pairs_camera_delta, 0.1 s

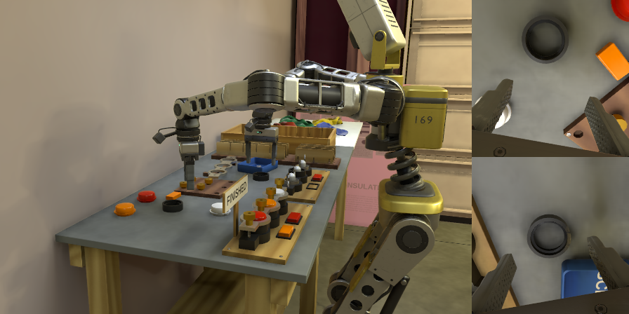R 89 14 1516, -1 97 22, -95 -8 31, 80. L -134 69 1228, 0 97 22, -19 -22 96, 81. Base. Camera 417, 0 -97 -22

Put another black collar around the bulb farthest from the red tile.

R: position x=+0 y=+0 z=+0 | L: position x=-34 y=+11 z=-18 rotation rx=-0.1 ry=+0.0 rz=+0.4 | base forward=+0 left=+0 turn_left=+0.0
